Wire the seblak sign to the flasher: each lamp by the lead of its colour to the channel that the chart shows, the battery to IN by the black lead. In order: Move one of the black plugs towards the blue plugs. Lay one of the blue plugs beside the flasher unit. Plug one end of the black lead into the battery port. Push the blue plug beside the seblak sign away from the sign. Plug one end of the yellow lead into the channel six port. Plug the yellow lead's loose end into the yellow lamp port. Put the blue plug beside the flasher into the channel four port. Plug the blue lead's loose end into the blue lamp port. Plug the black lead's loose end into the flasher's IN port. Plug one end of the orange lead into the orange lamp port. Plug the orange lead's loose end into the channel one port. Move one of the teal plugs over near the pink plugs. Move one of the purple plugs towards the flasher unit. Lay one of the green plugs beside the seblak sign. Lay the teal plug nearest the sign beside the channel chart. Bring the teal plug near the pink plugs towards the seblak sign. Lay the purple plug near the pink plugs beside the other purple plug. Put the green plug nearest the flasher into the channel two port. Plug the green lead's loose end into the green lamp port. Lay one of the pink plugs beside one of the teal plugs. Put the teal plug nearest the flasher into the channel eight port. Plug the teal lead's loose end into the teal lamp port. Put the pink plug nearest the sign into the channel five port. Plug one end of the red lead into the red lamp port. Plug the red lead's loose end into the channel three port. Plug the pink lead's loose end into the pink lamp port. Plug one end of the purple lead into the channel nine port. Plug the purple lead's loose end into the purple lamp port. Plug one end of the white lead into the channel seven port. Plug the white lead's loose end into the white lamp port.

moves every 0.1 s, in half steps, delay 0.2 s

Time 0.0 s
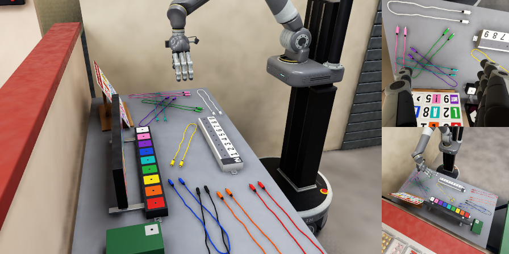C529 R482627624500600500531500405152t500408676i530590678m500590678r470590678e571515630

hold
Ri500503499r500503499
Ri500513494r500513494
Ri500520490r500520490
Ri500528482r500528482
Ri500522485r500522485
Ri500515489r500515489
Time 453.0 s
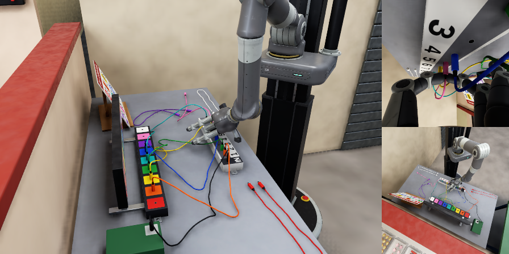C529 R520669549459567562416500446004t500485657i530612667m500512659r470612666e547524503

Rt500497501i500509493m500504501
Rm500501500
Rt500501500m500499500r500501499
hold
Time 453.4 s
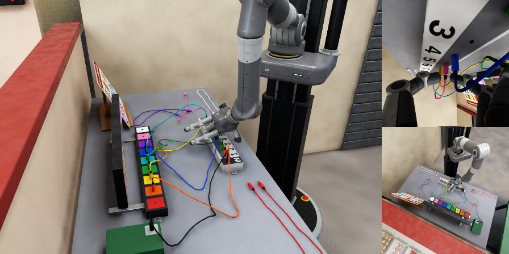C529 R520669549459567562416500446018t500478658i530625657m500520660r470624657e547524503

R501500497m500499500
R502500495
R505494491
R511482484
R514466478
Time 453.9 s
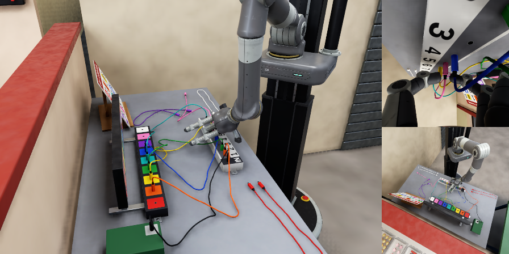C529 R520668548459567562416500446017t500479658i530625657m500519660r470625657e548523503

R518454472
R517446475
R511440486
R506430493501500497500
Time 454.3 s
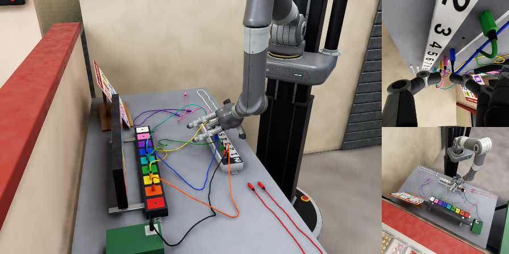C529 R524659543459567562416499445016t500479658i530625657m500519660r470625657e553514507

R501418493503498497500
R503412488507492490500
R509412476512484482500
R514424463518474472500e525452550
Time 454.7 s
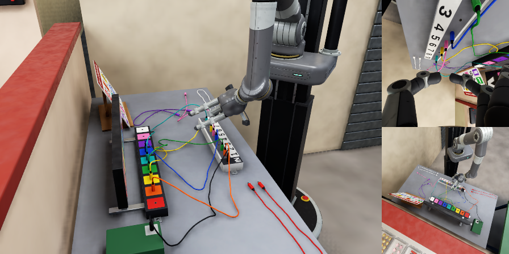C529 R525641540460568562418504443016t500479658i530625657m500519660r470625657e560498519

R518444448525466463500
R521464438528460455500
R521482434531456451500
R523494433530456449500
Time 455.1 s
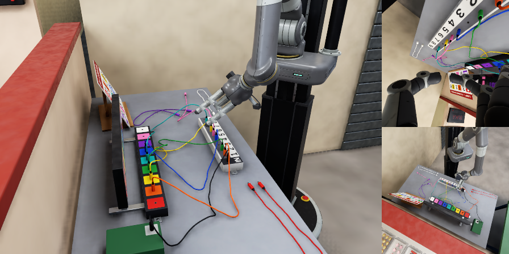C529 R529628530463569562440534427016t500479658i530625657m500519660r470625657e564490526

R523502433527456448500
R521502434525454449500
R523502433525454449500
R523500433523454448500
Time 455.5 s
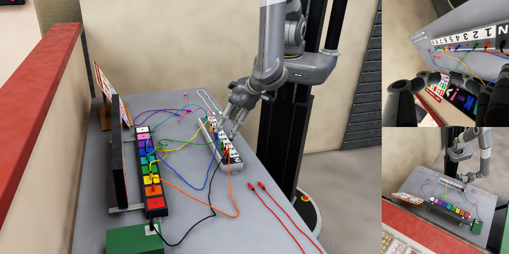C529 R534627515467569565488565425016t500479658i530625657m500519660r470625657e562495521

R523500433523454448500
R523502435523454448500
R523502435521454449500
R523504433520454447500e485536472
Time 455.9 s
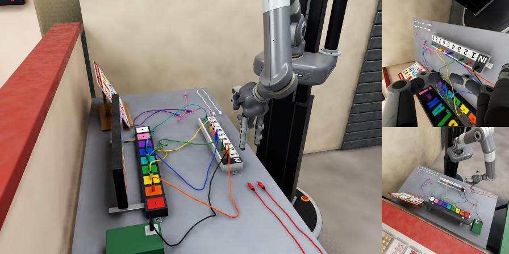C529 R540627500472569566541571443016t500479658i530625657m500519660r470625657e560501515

R522514436520454447500e483546466
R522530436518454448500
R523552433518454446500
R523572435518454446500
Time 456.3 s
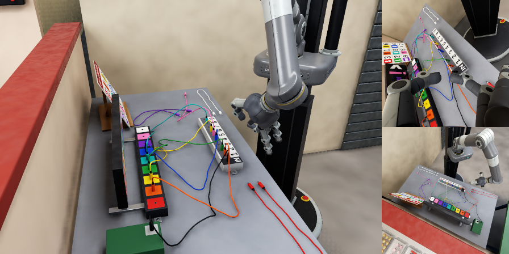C529 R545630485477570568582552475016t500479658i530625657m500519660r470625657e557511507

R523588435516454447500
R522596436514454448500
R521598440511456451500
R517594449507462457500
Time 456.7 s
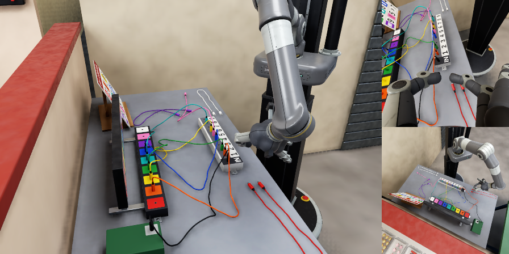C529 R550648470482569570598513512016t500479658i530625657m500519660r470625657e556533494

R512584464506472469500
R507568477503482481500e503570483
R504546489499492492500
R499526498
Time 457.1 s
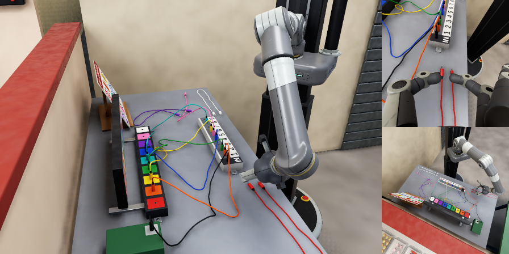C529 R553667461484569571593487534016t500479658i530625657m500519660r470625657e559554486

hold
hold
hold
R500500500500500500500
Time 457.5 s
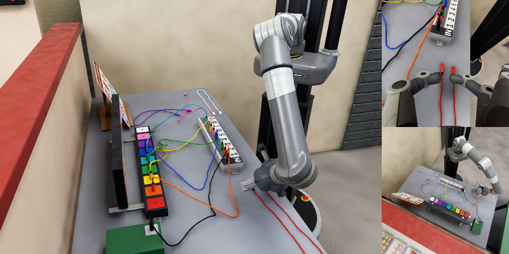C529 R553670461484570570593487534016t500479658i530625657m500519660r470625657e558556486

hold
hold
R493518518497500499500
R486536537
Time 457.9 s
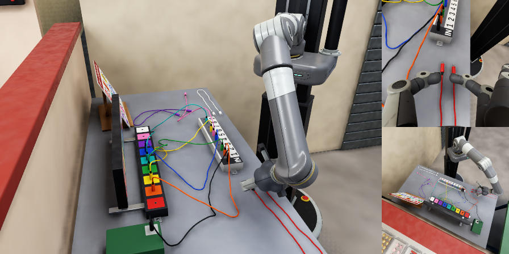C529 R553670461484570570593487534016t500479658i530625657m500519660r470625657e558556486

R485542540497500497500
R487540530
R495532518
R499524507
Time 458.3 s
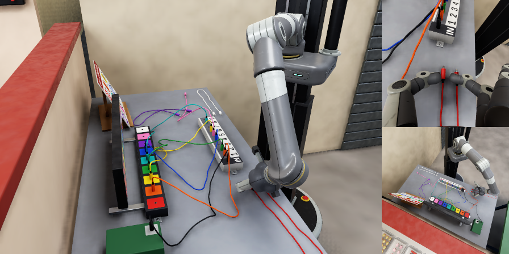C529 R551679468485571568593486535016t500479658i530625657m500519660r470625657e553558488

R500514500
R499508498
hold
R500502500
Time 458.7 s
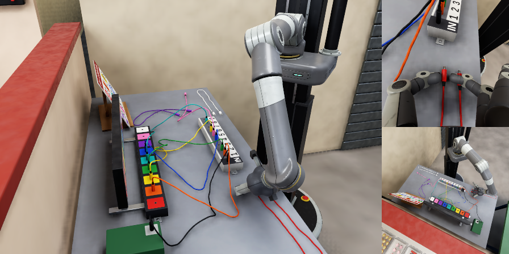C529 R550683469485571568593486535016t500479658i530625657m500519660r470625657e553560488

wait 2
Rt500504500m500495500
hold
Rt500504500m500495500
Rt500504500m500495500
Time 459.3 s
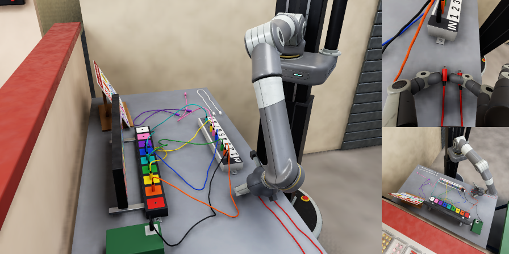C529 R550683469485572568593487535013t500480658i530625657m500517660r470625657e553560488

Rm500495500
Rt500503500m500495500
Rt500502499m500495497r500499501
Rt500509494i500496503m500484489r500495505
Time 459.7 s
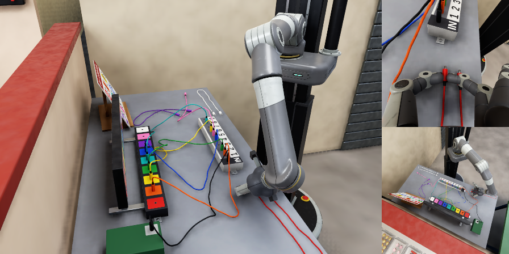C529 R550683469485572568593486535005t500484658i530625657m500512661r470625657e553560488

Rt500516489i500493506m500474480r500493506
Rt500514490i500493506m500477483r500493506
Rt500512493i500492506m500480487r500489508
Rt500509495i500492506m500484491r500491506
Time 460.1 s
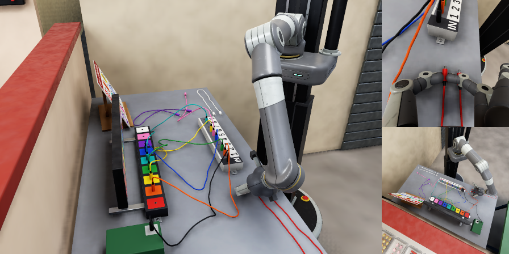C529 R550683469485572568593486535005t500484658i530620661m500512661r470619662e553560488

Ri500492506
Ri500492505
Rt500511493i500492505m500481488
R496502502t500513492i500493504m500479486
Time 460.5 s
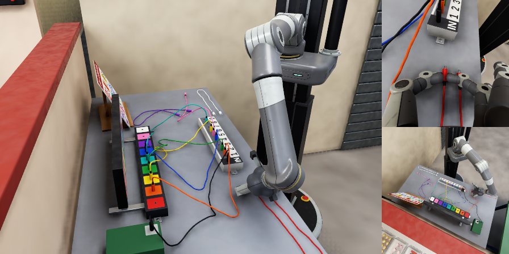C529 R551683469485572568593486535004t500484658i530612668m500512661r470607671e553560488

Rt500515490i500492504m500476483
Rt500517489m500473481
Rt500518488i500494503m500471478
R496496502t500519487i500494503m500470477
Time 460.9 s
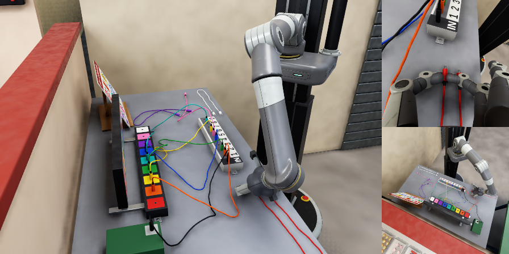C529 R551683469486572568593486535004t500484658i530602673m500512661r470607671e553560488

R496488502
R497470499
R499446498
R502426499t500517489i500497501m500474481r500504498e493442514
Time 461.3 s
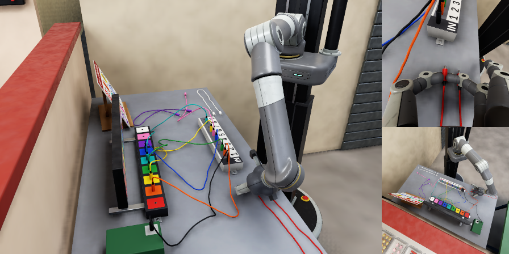C529 R550681469485572568593486535004t500484658i530596676m500512661r470604673e552557489

R503412501t500513491i500496501m500478485r500503498
R499406498498500501500t500510493i500496501m500483489
R495404489496500500500t500512492i500499500m500480487r500502499
R491406471486502498500t500514491i500502500m500477485r500499500
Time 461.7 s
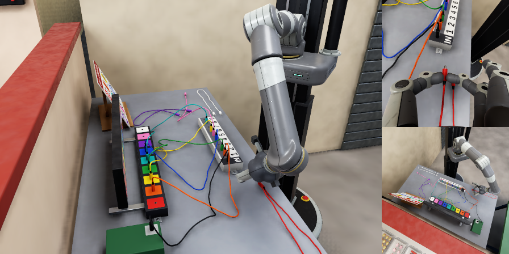C529 R550664469485572567593487535004t500484658i530592677m500512661r470605672e551542493

R482410445471504498500t500516489i500503499m500475482
R467422416457506497500t500518488m500472480r500499500e474436549
R458440392447508495500t500517488m500473480r500497502e462458548
R448464383447510495500t500514491i500499500m500477485r500495503
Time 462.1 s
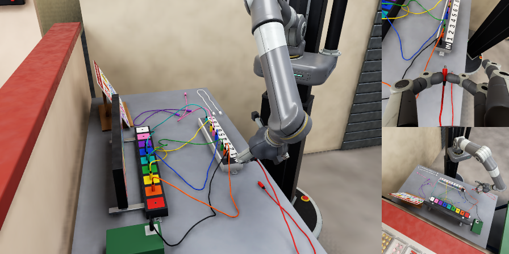C529 R547644459486583554593492536004t500484658i530594677m500512661r470603673e549525502

R441484388452510495500t500516489m500475482r500495502
R438496401456510495500t500518488i500501500m500472480r500499500
R432500416461512496500t500519486m500470477r500499500
R423500436465512496500r500497501
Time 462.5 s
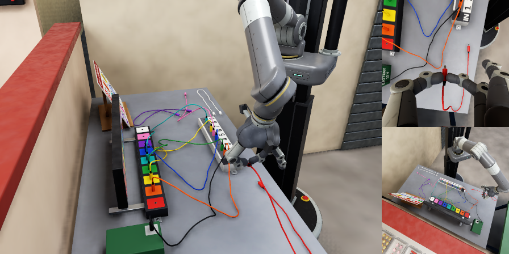C529 R536637434492597521595501530004t500484658i530593677m500512661r470599675e541524508

R417502456467510495500
R411502478468510497500e441510550
R404502501468512497500r500497501
R399504523465512496500
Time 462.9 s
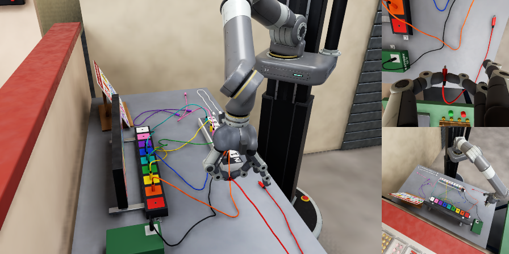C529 R519636421496600497598505521004t500484658i530595677m500512661r470596676e531528514

R393504541460510494500
R397504553457508493500
R405506558457508493500
R412510559457506493500
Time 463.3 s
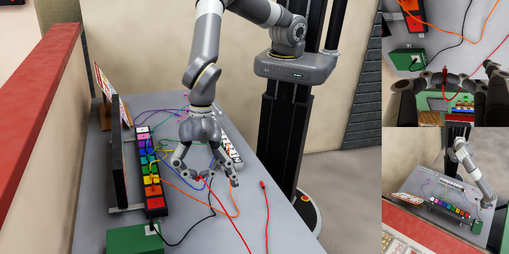C529 R496637426498596471599506511004t500484658i530595677m500512661r470594676e517527536

R419522558457506491500
R423540558455506492500
R433556552460504494500
R456574535472502495500
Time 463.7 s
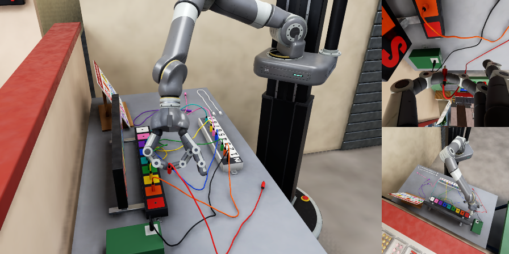C529 R478639438500582443600503504004t500484658i530595677m500512661r470594676e503540564

R478586519481502497500
R493584508
R499568503
R503546501
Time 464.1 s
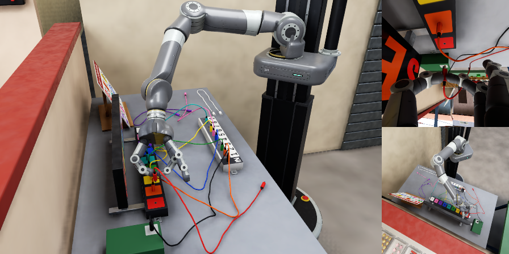C529 R469655444501570429600500502004t500484658i530595677m500512661r470594676e498563576

R500524500t500518488i500498500m500472480r500499501
R500510500t500515491i500496502m500476485r500495502
Rt500512493i500495502m500481489r500494502
Rt500511494i500498501m500483490r500497501
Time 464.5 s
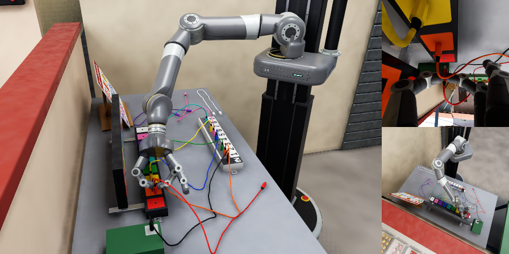C529 R469664444501570428600500502004t500484659i530593677m500512661r470594677e498568575

Ri500500499r500502499
Ri500503499r500504499
R502502499
R499510494496500500500
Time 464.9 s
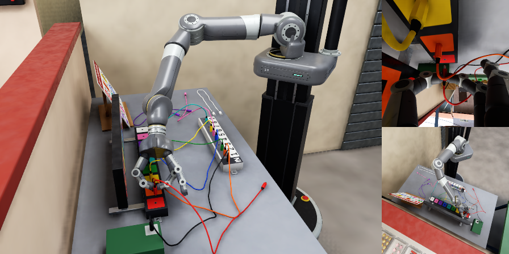C529 R469664444501570428600500502004t500484659i530591678m500511661r470591678e498568575

R500516489491500500500
R498520490493500499500
R499518492496500500500i500501499r500501499
R502514495
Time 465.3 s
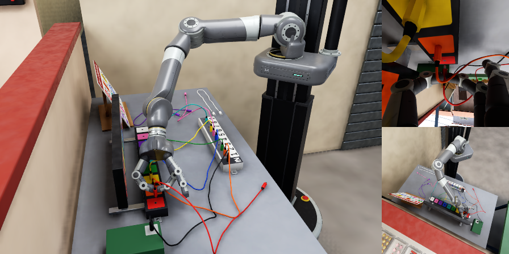C529 R469667443501567426600500502004t500484659i530594677m500511661r470593677e498575576

R502512499498500501500
R500512500
R500510500
Rt500513492m500481488
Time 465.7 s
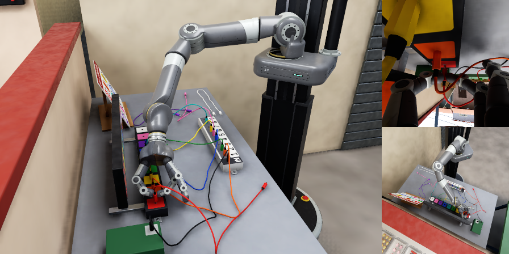C529 R469670442501566425600500502004t500484659i530594676m500511661r470594676e498578576

Rt500515490m500477485
Rt500517489m500475483
Rt500518488m500472480
R500508500t500521485m500468476
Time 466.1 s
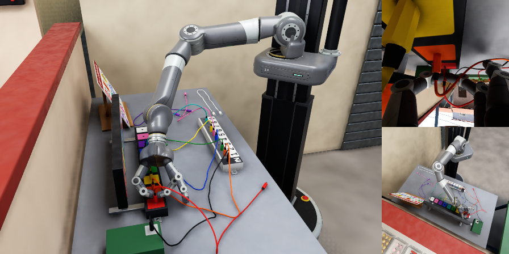C529 R469670442501565424600501502004t500484659i530594676m500511661r470594676e498579576

R501514502
R502520504
R502522504
R501524502
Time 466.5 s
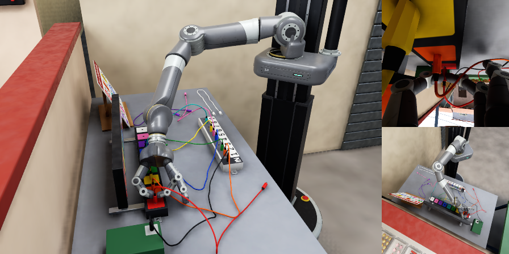C529 R469671442501565424600501502004t500484659i530594676m500511661r470594676e498580576

R500520500
hold
R501514502
R501512502
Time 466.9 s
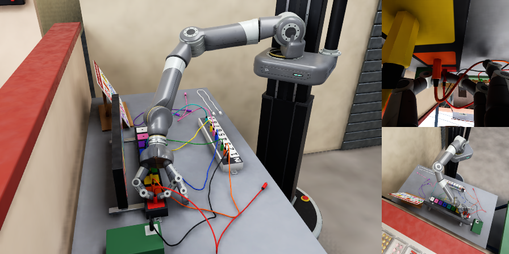C529 R469672442501565424600501502004t500484659i530594676m500511661r470594676e498581576

hold
hold
R499502498500500500500
hold
hold
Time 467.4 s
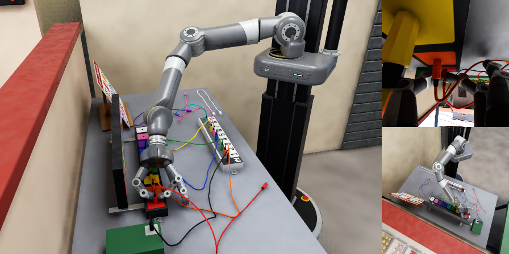C529 R469672442501565424600501502004t500484659i530594676m500511661r470594676e498581576

hold
R500500500
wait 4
Rt500517488i500507497m500475482r500507497
Rt500505495i500520489m500491493r500516491
Rt500497498m500505498r500522487
Rt500495499i500519487m500508499r500520487
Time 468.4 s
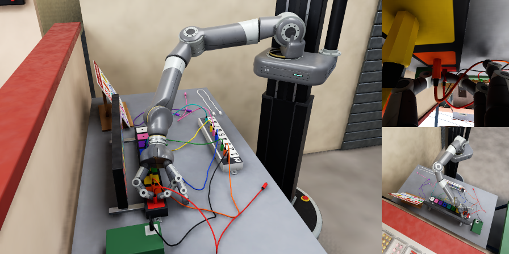C529 R469672442501565424600501502004t500484659i530598675m500511661r470597675e498580576

Rt500494499i500515488m500509499r500513491
Rt500496500i500511491m500506501r500509493
Rm500502500r500507495
hold
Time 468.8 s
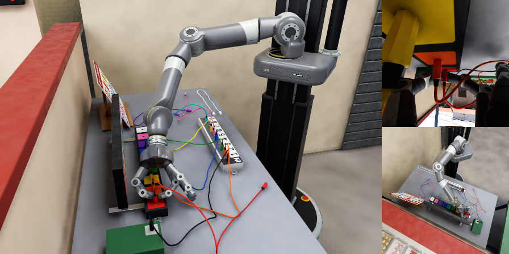C529 R469672442501565424600501502015t500480658i530620660m500518659r470619661e498580576

Rm500499500
Rt500501500
R502502499
R503502501
R505488502502500499500
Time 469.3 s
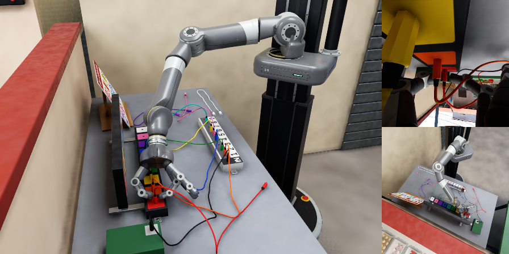C529 R469672442501565424600501502016t500479657i530624657m500519660r470625657e498581576

R507466501
R507448501
R508438503
R505430502
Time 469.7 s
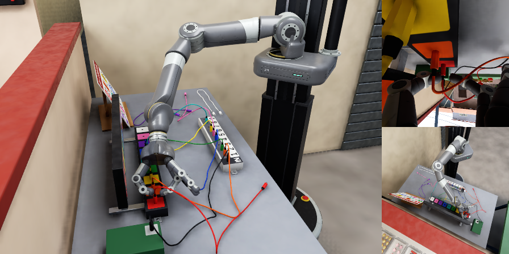C529 R470666442501566425600501502016t500480657i530624657m500518660r470625657e498574577

R503426501
R502432499
R502442499501500497500
R510462502504506489500
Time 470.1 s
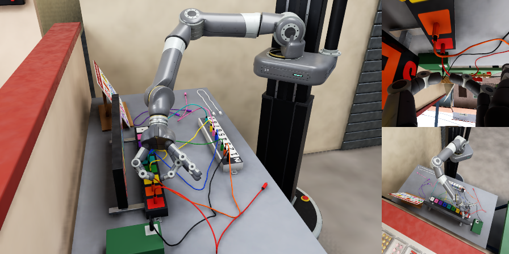C529 R471650443501566425600501502015t500480657i530624657m500518660r470625657e498561579

R520480506509514481500
R535492510516524471500
R547496512520534462500
R555498515526544455500
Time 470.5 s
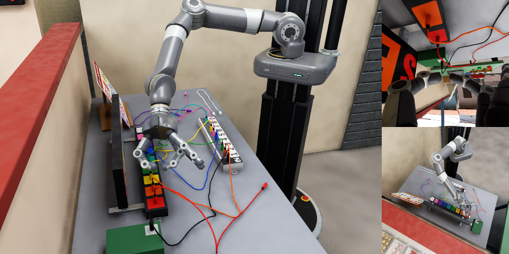C529 R475645444503570429599486490015t500480657i530624657m500518660r470625657e500549576

R561498519530550454500
R564496520532552455500
R563496518533554457500
R560498517533556461500
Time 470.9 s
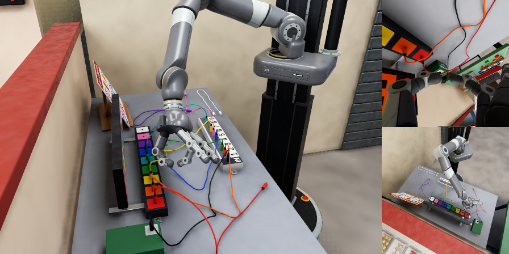C529 R489645448505582444578461451015t500480657i530624657m500518660r470625657e508528563

R558500518533556466500
R560498517532556468500
R563498518534560469500
R560498517534560474500
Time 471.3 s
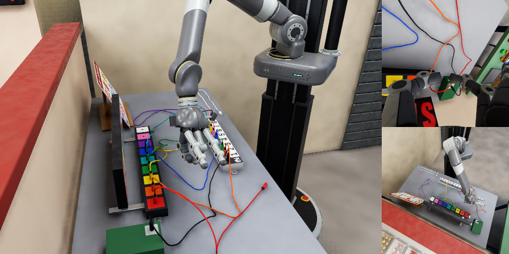C529 R502645453509592461535461415015t500480657i530624657m500518660r470625657e520514548

R559498515534558478500
R560500517536560482500
R563500518538564483500
R565500519540566487500
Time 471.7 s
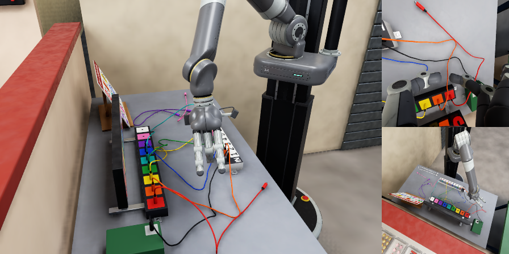C529 R515644457512597481485483403015t500480657i530624657m500518660r470625657e533506534

R563500518540564491500
R560500517537562494500
R558502518536562497500
R560502517538562501500
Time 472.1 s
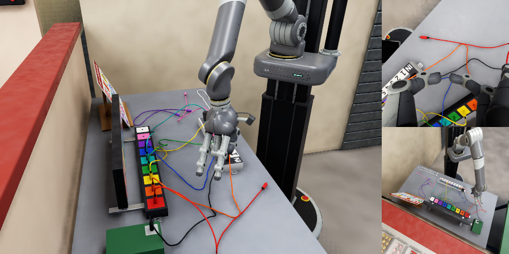C529 R530644462516599502438512422015t500480657i530624657m500518660r470625657e547504521

R563502518541562504500
R563502518541562508500
R558504518540558511500
R560502517541558514500
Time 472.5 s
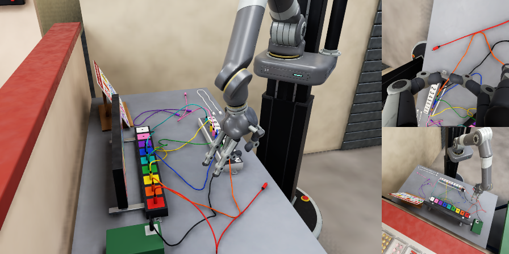C529 R543644466520596522409526467015t500480657i530624657m500518660r470625657e559505511

R563504518543560518500
R564504520542560521500
R564508520543558522500
R554520518539548524500
